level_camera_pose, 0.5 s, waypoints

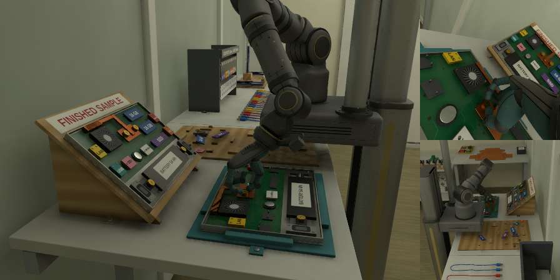R 71 337 692, 3 100 -3, -100 3 -2, 2, tips 8 28 91, 22 47 91, 6 38 58. Base. Camera 1124, 0 30 95, 100 1 0
R518584423503600497400503498002t500500500i500500500m500500500 B500500500

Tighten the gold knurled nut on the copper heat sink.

R518585423503600497400503498000t509508496i495494496
